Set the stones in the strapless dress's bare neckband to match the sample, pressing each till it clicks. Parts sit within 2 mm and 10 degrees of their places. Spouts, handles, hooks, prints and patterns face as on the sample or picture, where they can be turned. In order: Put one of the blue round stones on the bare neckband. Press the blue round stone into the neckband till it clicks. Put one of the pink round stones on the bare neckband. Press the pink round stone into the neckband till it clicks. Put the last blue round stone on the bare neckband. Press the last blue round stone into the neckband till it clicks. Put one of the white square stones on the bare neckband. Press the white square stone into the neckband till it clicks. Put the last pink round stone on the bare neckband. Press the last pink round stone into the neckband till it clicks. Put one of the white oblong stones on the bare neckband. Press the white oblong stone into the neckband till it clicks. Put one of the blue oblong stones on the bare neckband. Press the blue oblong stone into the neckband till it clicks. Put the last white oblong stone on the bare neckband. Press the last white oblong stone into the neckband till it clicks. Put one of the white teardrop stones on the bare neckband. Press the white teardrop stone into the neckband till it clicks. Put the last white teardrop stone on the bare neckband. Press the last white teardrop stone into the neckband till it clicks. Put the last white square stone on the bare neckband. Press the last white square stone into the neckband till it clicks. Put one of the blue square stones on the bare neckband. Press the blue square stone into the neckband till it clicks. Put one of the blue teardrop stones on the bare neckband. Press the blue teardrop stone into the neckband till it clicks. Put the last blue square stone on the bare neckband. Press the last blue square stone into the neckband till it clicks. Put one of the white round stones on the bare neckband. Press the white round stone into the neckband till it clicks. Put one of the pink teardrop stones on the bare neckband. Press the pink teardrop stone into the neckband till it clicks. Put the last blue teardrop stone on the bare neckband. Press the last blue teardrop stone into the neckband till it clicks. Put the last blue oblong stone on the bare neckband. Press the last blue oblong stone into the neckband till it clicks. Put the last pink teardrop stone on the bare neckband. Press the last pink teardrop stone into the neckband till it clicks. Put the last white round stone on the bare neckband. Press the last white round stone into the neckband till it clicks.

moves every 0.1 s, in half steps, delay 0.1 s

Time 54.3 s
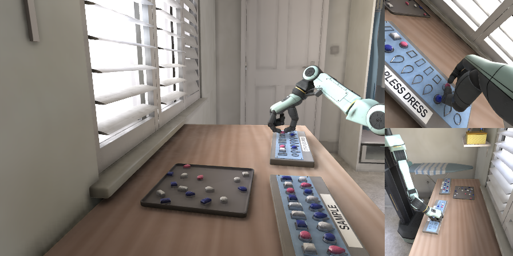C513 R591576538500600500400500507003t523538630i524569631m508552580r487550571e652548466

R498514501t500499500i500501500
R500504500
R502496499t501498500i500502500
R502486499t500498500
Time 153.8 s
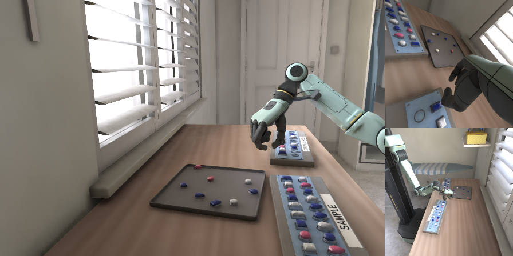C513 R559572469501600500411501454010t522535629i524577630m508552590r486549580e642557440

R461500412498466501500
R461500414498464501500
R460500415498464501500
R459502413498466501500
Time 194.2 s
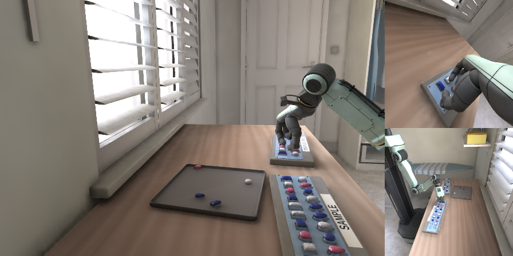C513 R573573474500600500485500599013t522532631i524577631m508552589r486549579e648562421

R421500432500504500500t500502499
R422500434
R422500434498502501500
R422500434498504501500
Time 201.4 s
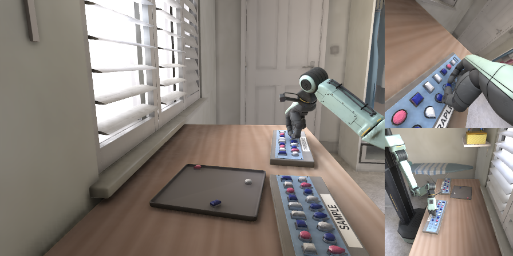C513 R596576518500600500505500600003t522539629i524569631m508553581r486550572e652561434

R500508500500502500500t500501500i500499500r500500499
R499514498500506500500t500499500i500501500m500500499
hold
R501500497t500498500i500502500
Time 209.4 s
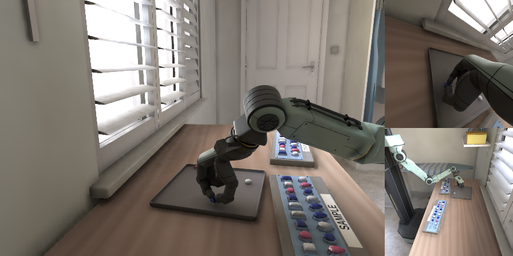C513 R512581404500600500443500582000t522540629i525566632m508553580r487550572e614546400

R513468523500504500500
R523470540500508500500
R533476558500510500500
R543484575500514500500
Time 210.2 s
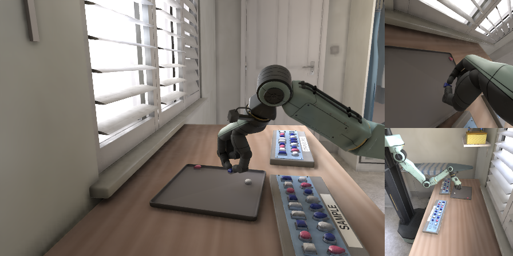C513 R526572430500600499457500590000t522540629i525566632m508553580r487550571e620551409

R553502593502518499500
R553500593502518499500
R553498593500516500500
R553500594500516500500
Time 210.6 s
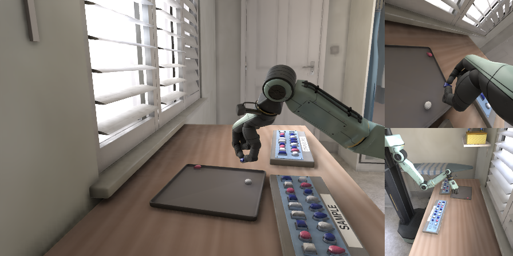C513 R540573453499600499471500596000t522541629i525566632m508553580r487550571e629556418

R553500593502518499500
R553500593501518497500
R553500593502516499500
R554502590502516499500
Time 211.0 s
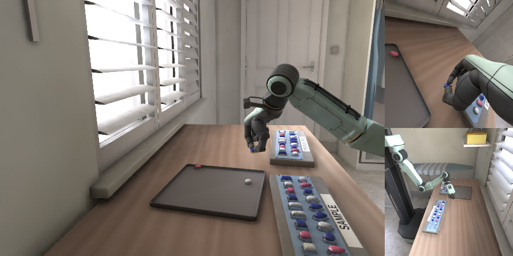C513 R551573474499600499483500599000t522541629i525566632m508553580r487550571e633557424

R554500592502518499500
R553498593502518499500
R553500593502516499500
R553500593502516499500
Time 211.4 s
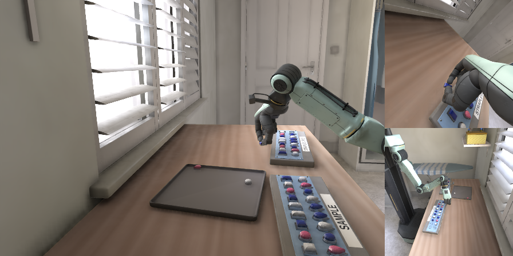C513 R562573492500600499495500600000t522541629i525566632m508553580r487550571e636557429

R553500593502516499500
R552500591502518499500
R552500591502518499500
R553498593502516499500
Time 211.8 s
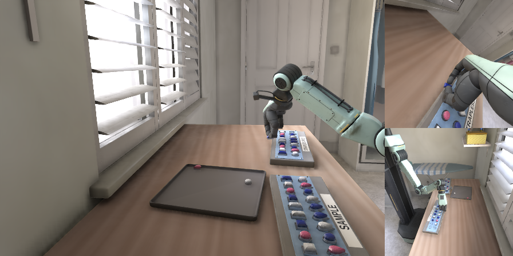C513 R574573512500600500508500600000t522541629i525566632m508553580r487550571e637557437

R553500593502516499500
R553500593502518499500
R553498593500518500500
R551498589501516502500
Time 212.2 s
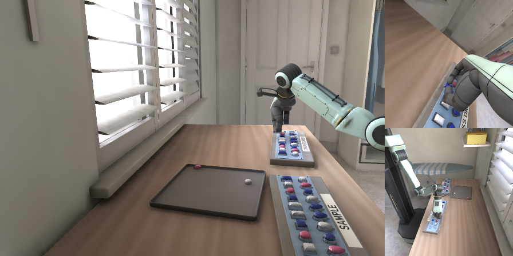C513 R587573535500600499522501598000t522541629i525566632m508553580r487550571e638553449

R549500583503514501500
R541502571502512499500
R532506556502510499500t501504498
R522514538502508499500
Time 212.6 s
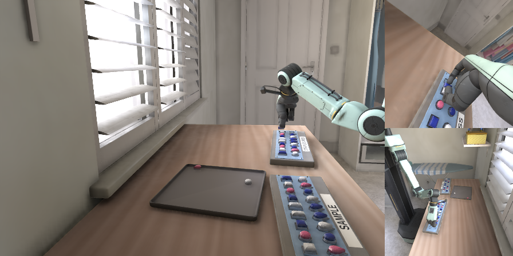C513 R596574551500600499531501595000t522541629i525566632m508553580r487550571e639549458

R513518523
R504512509502502499500
hold
hold
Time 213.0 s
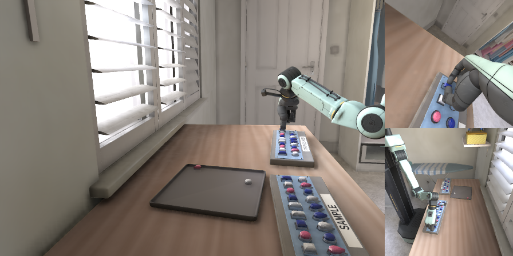C513 R598576555500600499533501594000t522541629i525566632m508553580r487550571e639548459

hold
R500508500500504500500t501503499i500497498
R498516501500506500500t500501500i500499500
R498510501t500499500i500501500
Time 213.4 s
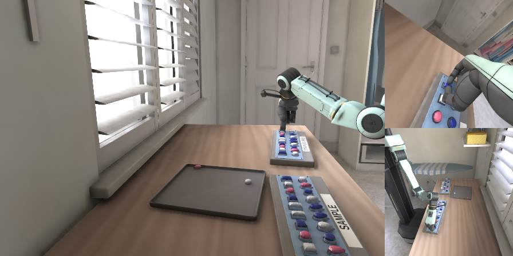C513 R598578555500600500536500593000t522540629i525567632m508553580r487550571e639548459

R499500498
R501492497t500498500i500501500
R502484499t500498500i500502500
R500486500i500503500m500500502r500500501
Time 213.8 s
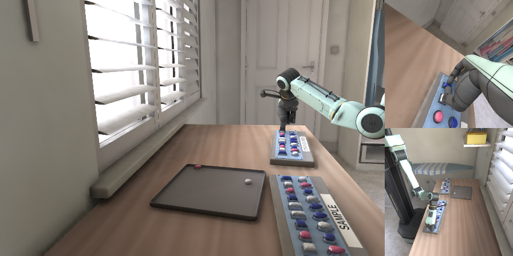C513 R598576554500600500536500593002t522539629i525568632m508553580r487550571e639548459

Rt500501500i499504499m500499505r500499504
Rt500502500i499502499m500499506r500499506
Rt500503500m500500506r500499506
R501500502m500500504
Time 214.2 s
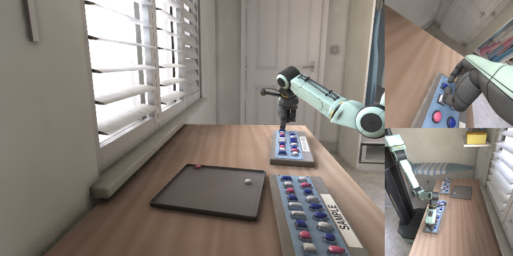C513 R598576554500600500536500593003t522540629i524571631m508552585r487549576e639548459

R505502511r500500502
R506506519m500500502r500500501
R504520514r500500501
R501534502t500501500
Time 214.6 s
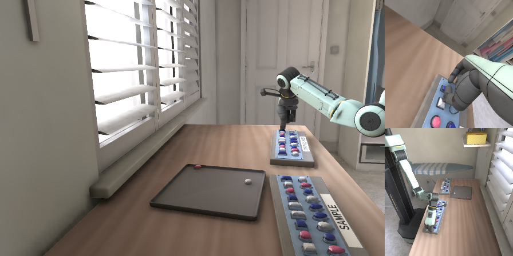C513 R599577557500600500536500593001t522542628i524571631m508552589r487549579e639547461

R500548496
R500558496
R501556497t502498505
Rt503497508
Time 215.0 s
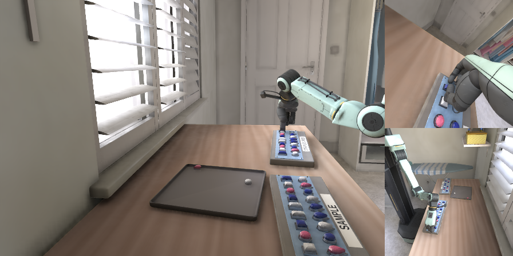C513 R598578556499600501535499594000t520545622i524571631m508552589r487549579e639548460

Rt503496510
Rt504495511
R505544502t504490511i499504500
R505518502t505488512
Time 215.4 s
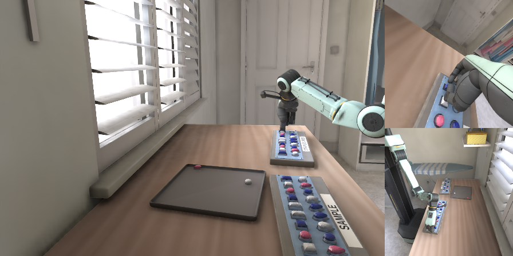C513 R598578556498600501535500594000t521545622i524571631m508552589r487549579e639548460

R503490501t505486512
R492480493499498498500t503485511i500501500
R479478479502492499500t502487507
R467482465502488499500t499496501
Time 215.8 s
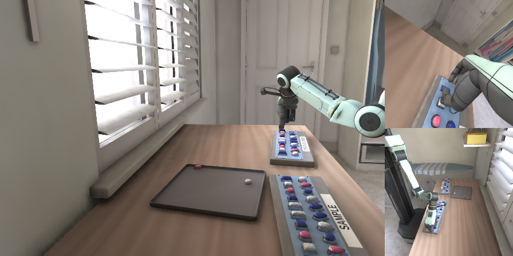C513 R597574555499600500533500594014t526530635i524575631m508552590r487549579e638548460

R453488455499482498500t497505495
R442498445499476498500t497508494
R431500435500474500500t498506495
R426500428500472500500
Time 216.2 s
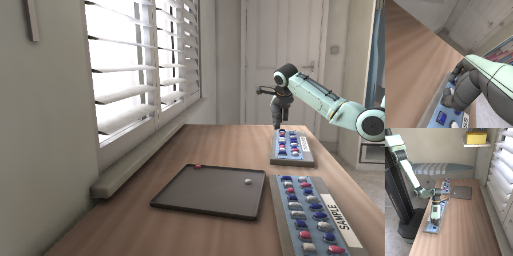C513 R584573543500600500517500599008t523536630i524575631m508552590r487549579e636550453

R425500426500470500500t500501499
R427500430498470501500
R427500430498472501500
R427502430498472501500
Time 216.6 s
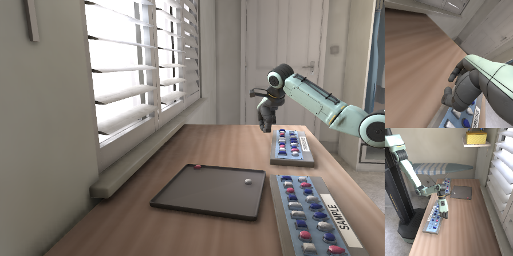C513 R568573527501600500495500600007t522537629i524575631m508552590r487549579e633552446

R427500430499470503500
R427500430501470502500
R428500427500470500500
R429500429498472501500
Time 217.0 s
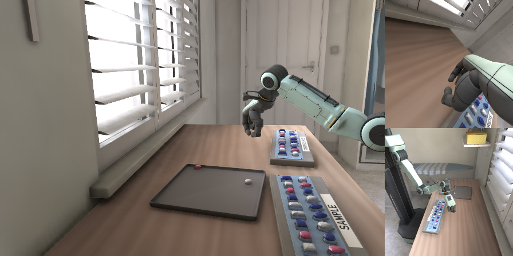C513 R553573513500600501475499597007t522537629i524575631m508552590r487549579e631552442

R427500430498472501500
R427500430498470501500
R427500430498470501500
R427500430499472503500
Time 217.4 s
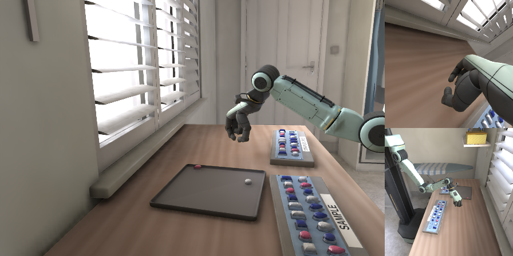C513 R537573497501600500454500589007t522537629i524575631m508552590r487549579e626551437

R427500430501472502500
R427502430500470500500
R427506430498470501500
R428510432499472503500
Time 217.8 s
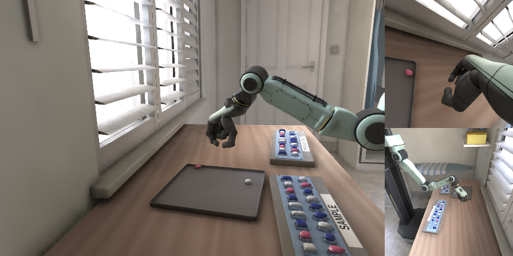C513 R519573479501600500433500575007t522537629i524575631m508552590r487549579e617547433

R434514436499474503500
R445518446498478501500
R457524458498484501500
R470528472499488503500
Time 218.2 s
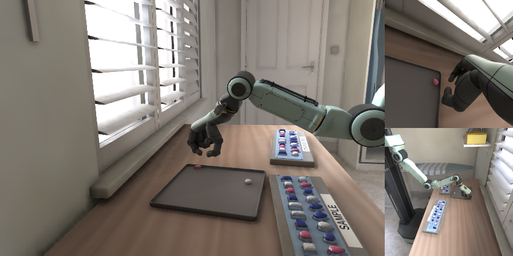C513 R507577468501600500423501563007t522537629i524575631m508552590r487549579e613545430

R482528484501492502500
R492518493
hold
hold
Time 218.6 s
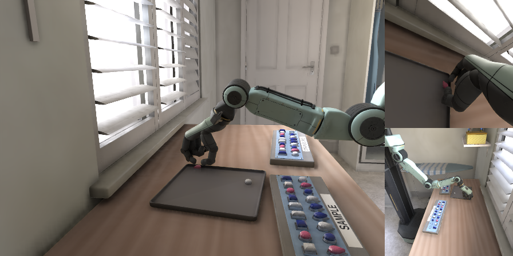C513 R503581464500600500420500559007t522537629i524575631m508552590r487549579e611544429

hold
R497504499500506500500
R495506498500510500500
R497506497
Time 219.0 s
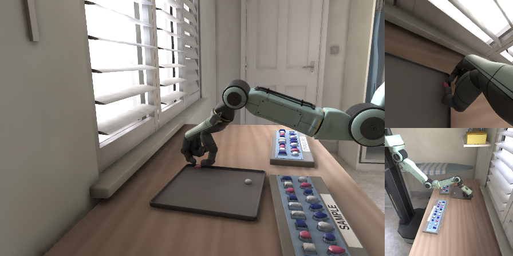C513 R503582464500600500421500562007t522537629i524575631m508552590r487549579e611544429

R500506500500502500500
R504502498
R508500494
R515500489
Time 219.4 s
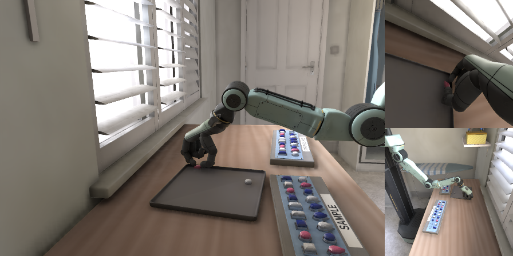C513 R503583464500600500423500563007t522537629i524575631m508552590r487549579e611544428

R518502485
R519500485
R518500485
R514500487
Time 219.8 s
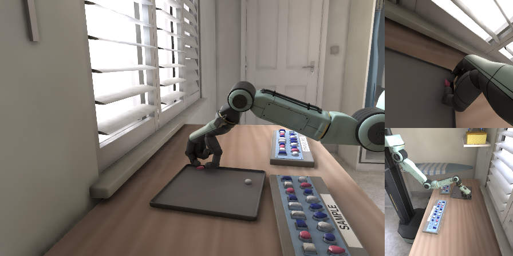C513 R507583461500600500423500563007t522537629i524575631m508552590r487549579e614547427

R507498492
R505498496
R502496499
R504494505
